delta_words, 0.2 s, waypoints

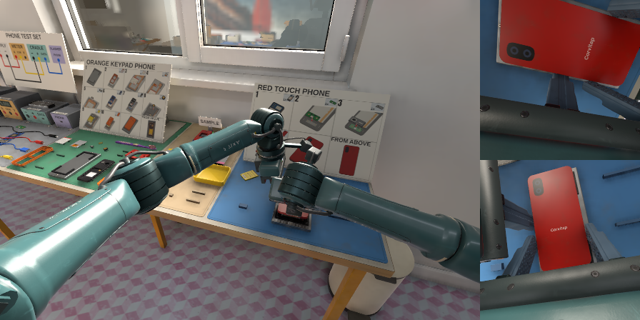R 140 404 406, 19 77 61, 96 0 -29, 73. L 106 425 459, 21 98 -6, -28 0 -96, 0. Base. Head 17 35. Camera 1169, 0 57 82, 100 0 0

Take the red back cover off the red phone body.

R right 1 up 2 tipaway 0 close 10 L right 14 down 9 near 7 tipnear 1 cw 1 tipright 2 B500500500 E500500
